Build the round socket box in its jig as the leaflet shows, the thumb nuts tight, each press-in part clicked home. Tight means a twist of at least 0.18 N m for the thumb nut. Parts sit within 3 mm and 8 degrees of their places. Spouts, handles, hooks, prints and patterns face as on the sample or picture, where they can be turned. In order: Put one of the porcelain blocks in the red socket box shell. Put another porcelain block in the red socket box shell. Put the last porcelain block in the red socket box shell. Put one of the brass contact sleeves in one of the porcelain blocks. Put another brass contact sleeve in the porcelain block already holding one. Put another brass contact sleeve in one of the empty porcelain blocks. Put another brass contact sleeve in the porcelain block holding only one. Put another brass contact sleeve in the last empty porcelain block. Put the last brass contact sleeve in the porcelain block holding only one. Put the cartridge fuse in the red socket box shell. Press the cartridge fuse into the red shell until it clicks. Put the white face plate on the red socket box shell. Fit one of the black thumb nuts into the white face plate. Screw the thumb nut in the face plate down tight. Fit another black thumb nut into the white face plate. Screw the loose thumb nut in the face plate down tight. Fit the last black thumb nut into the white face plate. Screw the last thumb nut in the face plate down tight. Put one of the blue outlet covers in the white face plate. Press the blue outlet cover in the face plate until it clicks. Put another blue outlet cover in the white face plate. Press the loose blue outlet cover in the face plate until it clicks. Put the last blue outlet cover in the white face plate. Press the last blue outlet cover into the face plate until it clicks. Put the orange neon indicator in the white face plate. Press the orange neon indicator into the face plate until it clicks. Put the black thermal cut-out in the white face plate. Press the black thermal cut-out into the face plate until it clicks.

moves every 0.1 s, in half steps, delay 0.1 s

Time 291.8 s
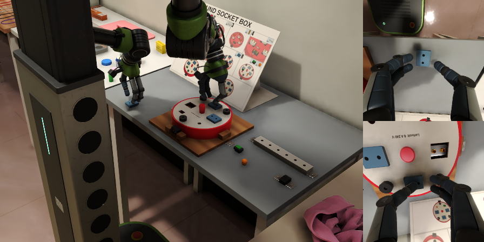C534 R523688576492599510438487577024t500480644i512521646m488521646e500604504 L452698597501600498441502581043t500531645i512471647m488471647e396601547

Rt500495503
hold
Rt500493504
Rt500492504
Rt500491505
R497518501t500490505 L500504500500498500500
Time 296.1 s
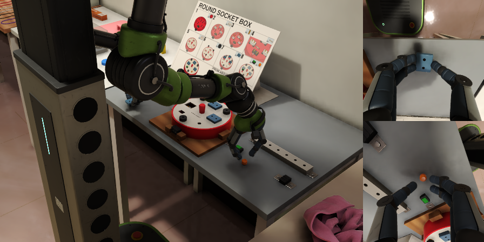C534 R544698512497600500401497483025t500478646i512520646m488520646e472603456 L453701597501600498445502583028t500524645i512479647m488478647e397602548

L542472480498544499500
L551474479498544499500
L555474478498544499500
L558476477501544498500
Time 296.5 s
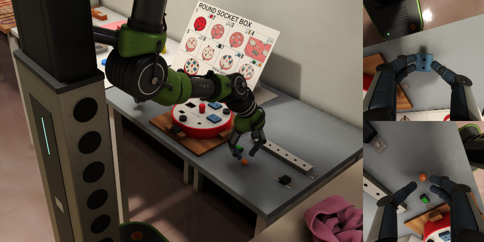C534 R544698512497600500401497483025t500478646i512520646m488520646e472603456 L461696593501600497469503595028t500524645i512478647m488478647e393601552

L559478475501544498500
L559480475500544500500
L561480475498544499500
L561480475498544499500
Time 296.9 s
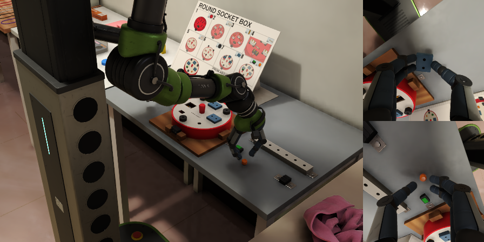C534 R544698512497600500401497483025t500478646i512520646m488520646e472603456 L472692589500600497497503600028t500524645i512478647m488478647e394602557

L560480477498544499500
L560482477500544500500
L561482475500542500500
L559484473498542499500
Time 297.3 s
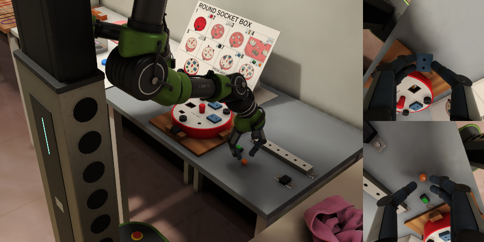C534 R544698512497600500401497483025t500478646i512520646m488520646e472603456 L483689584499600497524503597028t500524645i512478647m488478647e398604561

L559484475498544499500
L561486475498544499500
L561488475500544500500
L558490477501544498500
